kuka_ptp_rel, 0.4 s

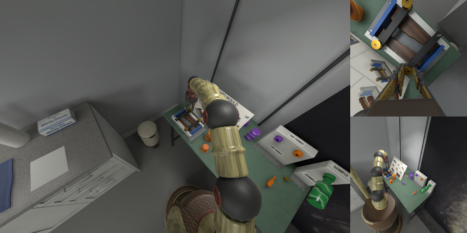R joints -47 44 19 57 0 59 -165, 549 552 96, 0 0 -100, -53 85 0, 25. Torso joints 249. Base. Camera 30 247 877, 41 37 -84, 67 -74 0

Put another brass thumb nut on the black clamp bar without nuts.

PTP_REL {A1 0.04, A2 0.67, A3 0.03, A4 -0.36, A5 0.05, A6 -0.22, A7 11.93}
GRIP(0.0)
